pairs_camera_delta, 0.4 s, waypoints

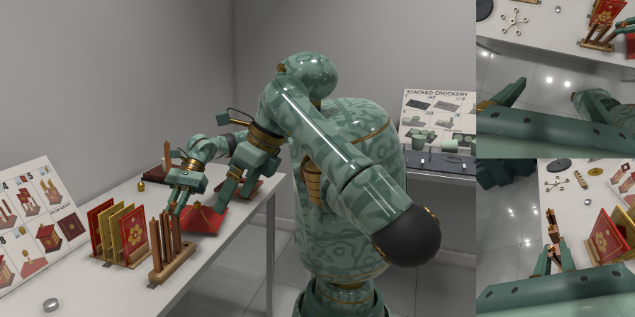R -177 143 1056, -32 82 -47, -90 -12 41, 17. L -8 77 744, -41 85 34, 40 -17 90, 110. Base. Camera 649, -2 -94 -33

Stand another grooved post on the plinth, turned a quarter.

R: position x=-5 y=-64 z=+20 rotation rx=+0.8 ry=+4.7 rz=+1.4 grip=-17 | L: position x=+0 y=+0 z=+0
